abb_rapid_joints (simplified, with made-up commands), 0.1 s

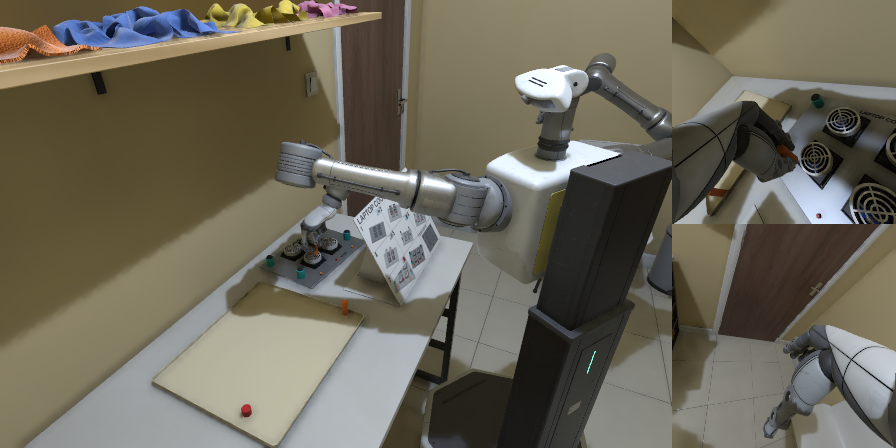R joints -14 85 52 128 91 -91 31, 427 -522 362, 0 0 -100, 100 0 0, 104, tips 9 -10 133, 25 112 135, 7 113 135, -11 113 131. L joints 87 74 -102 103 -105 93 -36, 524 424 96, 0 0 -100, 12 -99 0, 8, tips 16 -37 134, 26 -61 136, 6 -63 135, -11 -47 60. Torso joints 662. Base. Camera -539 856 819, 78 -38 -49, -46 -89 -5
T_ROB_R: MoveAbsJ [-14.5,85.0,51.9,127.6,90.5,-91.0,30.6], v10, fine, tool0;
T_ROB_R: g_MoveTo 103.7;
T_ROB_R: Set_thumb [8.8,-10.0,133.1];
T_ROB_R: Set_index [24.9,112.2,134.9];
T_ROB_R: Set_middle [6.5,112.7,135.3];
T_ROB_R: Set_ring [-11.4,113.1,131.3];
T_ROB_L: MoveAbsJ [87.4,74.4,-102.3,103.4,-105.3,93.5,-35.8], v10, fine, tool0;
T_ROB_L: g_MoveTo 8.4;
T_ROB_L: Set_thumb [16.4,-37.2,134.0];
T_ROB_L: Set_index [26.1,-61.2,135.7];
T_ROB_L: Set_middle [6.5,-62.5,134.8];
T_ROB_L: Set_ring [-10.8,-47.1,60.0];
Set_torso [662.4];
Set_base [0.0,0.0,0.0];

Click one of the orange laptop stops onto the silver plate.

T_ROB_R: MoveAbsJ [-14.5,85.0,51.9,127.6,90.6,-91.0,30.6], v10, fine, tool0;
T_ROB_L: MoveAbsJ [86.8,68.5,-100.3,98.9,-99.1,97.7,-27.2], v300, fine, tool0;
T_ROB_L: g_MoveTo 0.0;
T_ROB_L: Set_thumb [16.3,-48.1,130.3];
T_ROB_L: Set_index [24.6,-54.5,133.4];
T_ROB_L: Set_middle [6.8,-59.2,133.8];
T_ROB_L: Set_ring [-10.8,-47.2,60.0];
Set_base [0.0,0.1,0.0];
